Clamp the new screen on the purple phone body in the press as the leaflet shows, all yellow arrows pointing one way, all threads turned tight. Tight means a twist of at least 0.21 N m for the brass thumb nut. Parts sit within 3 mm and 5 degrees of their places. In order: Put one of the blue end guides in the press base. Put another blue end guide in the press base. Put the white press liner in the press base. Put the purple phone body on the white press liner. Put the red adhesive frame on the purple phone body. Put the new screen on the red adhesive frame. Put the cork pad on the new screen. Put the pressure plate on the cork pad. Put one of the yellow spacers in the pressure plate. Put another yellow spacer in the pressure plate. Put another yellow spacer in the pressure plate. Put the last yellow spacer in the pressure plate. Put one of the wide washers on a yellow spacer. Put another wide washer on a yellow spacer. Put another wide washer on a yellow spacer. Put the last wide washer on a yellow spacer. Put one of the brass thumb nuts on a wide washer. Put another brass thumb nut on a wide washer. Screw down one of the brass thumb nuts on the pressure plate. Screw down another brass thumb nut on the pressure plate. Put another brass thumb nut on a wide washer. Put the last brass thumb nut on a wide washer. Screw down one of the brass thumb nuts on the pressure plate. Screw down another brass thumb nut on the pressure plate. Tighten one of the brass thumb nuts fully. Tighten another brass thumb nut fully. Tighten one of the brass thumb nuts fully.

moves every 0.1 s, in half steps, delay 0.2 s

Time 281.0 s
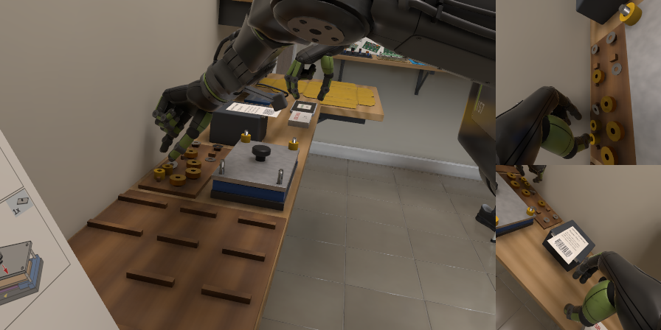C520 R538551517499600500400499494043t515518625i524575626m506576625r490540566l478539560e633515542 L470567438457587476548500412014t515474624i515432626m507457574r490460566l478461560e517495359

L500534497500516500500
L501532496
L501520499501502501500
L503508500
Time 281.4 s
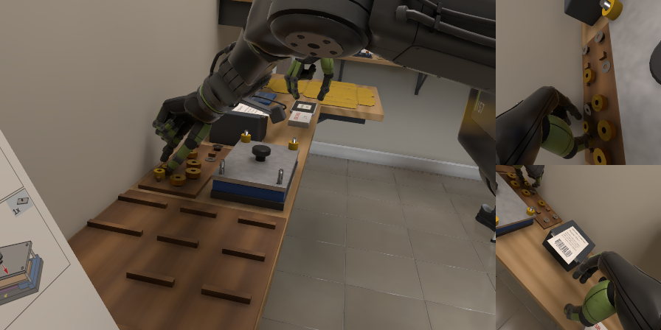C520 R537551517499600500400499494043t515518625i524575626m506576625r490540566l478539560e633515542 L470572438455587479541499409014t515474624i515432626m507457574r490460566l478461560e517498358

hold
hold
Lt500496500i501506500
hold
Lt500496500i501506500
